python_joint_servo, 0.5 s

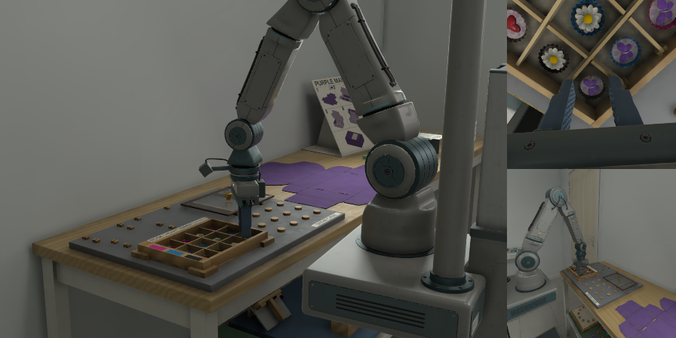R joints 8 23 9 134 -9 24 -31, 415 -3 853, -1 0 -100, 63 -78 0, 34. Torso joints 497. Base. Camera -314 1274 1374, 47 -85 -25, -87 -48 0
arm.servo_j([0.142, 0.403, 0.151, 2.335, -0.149, 0.418, -0.542])
arm.gripper.move(0.034)
torso.move(0.497)
base.move(0.000, 0.000, 0.000)

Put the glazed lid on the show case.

arm.servo_j([0.168, 0.368, 0.168, 2.320, -0.137, 0.468, -0.576])
